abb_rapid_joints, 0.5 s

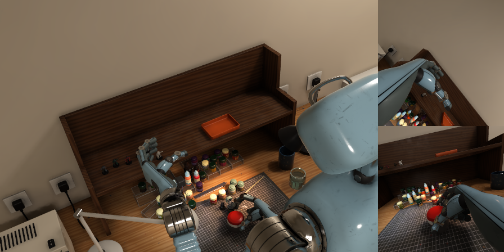R joints 13 26 -65 89 -59 -42 154, 444 21 60, 28 74 -61, 95 -30 8, 81, tips 16 41 128, 25 138 127, 6 138 127, -9 63 68, -21 60 59. L joints -2 23 18 138 39 -46 87, 486 232 476, 51 -86 0, -86 -51 0, 90, tips 16 -36 127, 25 -142 127, 6 -143 127, -11 -143 123, -28 -146 106. Torso joints 502. Camera -303 479 1234, 71 -29 -64, -45 -89 -10
T_ROB_R: MoveAbsJ [12.8,26.2,-65.0,88.7,-59.5,-42.4,154.4], vmax, fine, tool0;
T_ROB_R: g_MoveTo 80.7;
T_ROB_R: Set_thumb [16.4,40.5,127.5];
T_ROB_R: Set_index [25.5,137.6,127.3];
T_ROB_R: Set_middle [6.3,137.7,127.4];
T_ROB_R: Set_ring [-9.4,62.6,67.7];
T_ROB_R: Set_little [-21.1,60.1,59.0];
T_ROB_L: MoveAbsJ [-1.8,23.1,17.6,137.9,39.2,-46.2,86.8], vmax, fine, tool0;
T_ROB_L: g_MoveTo 90.4;
T_ROB_L: Set_thumb [16.3,-35.6,126.8];
T_ROB_L: Set_index [24.8,-142.3,127.4];
T_ROB_L: Set_middle [6.1,-142.6,127.5];
T_ROB_L: Set_ring [-11.2,-142.8,122.5];
T_ROB_L: Set_little [-27.6,-145.9,105.9];
Set_torso [501.5];

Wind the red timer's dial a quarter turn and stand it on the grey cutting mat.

T_ROB_R: MoveAbsJ [12.2,37.4,-64.3,107.9,-48.2,-47.6,144.5], vmax, fine, tool0;
T_ROB_R: g_MoveTo 87.4;
T_ROB_R: Set_thumb [16.4,36.6,126.6];
T_ROB_R: Set_index [25.5,141.6,127.4];
T_ROB_R: Set_middle [7.3,141.7,127.4];
T_ROB_R: Set_ring [-9.3,63.4,71.9];
T_ROB_R: Set_little [-19.9,60.5,62.4];
T_ROB_L: MoveAbsJ [-1.8,23.1,17.7,137.8,39.2,-46.2,86.8], vmax, fine, tool0;
T_ROB_L: g_MoveTo 90.6;
T_ROB_L: Set_thumb [16.1,-35.1,126.8];
T_ROB_L: Set_index [25.0,-141.9,127.6];
T_ROB_L: Set_middle [6.1,-142.8,127.4];
T_ROB_L: Set_ring [-11.1,-142.1,122.5];
T_ROB_L: Set_little [-27.7,-146.1,105.8];
